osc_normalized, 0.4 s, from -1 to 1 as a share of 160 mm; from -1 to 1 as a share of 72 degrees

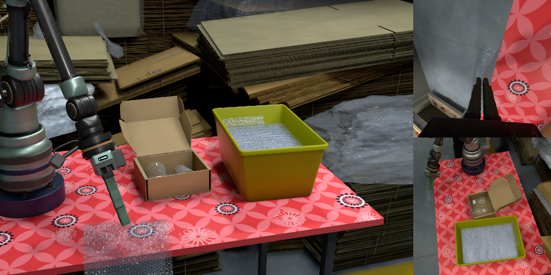R 207 -303 92, 26 -38 -89, -6 91 -40, 4. Camera 144 -1169 605, 24 90 -37, 97 -26 0

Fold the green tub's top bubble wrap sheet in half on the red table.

[-0.017, 0.375, -0.077, 0.161, 0.079, -0.023, 0.86]
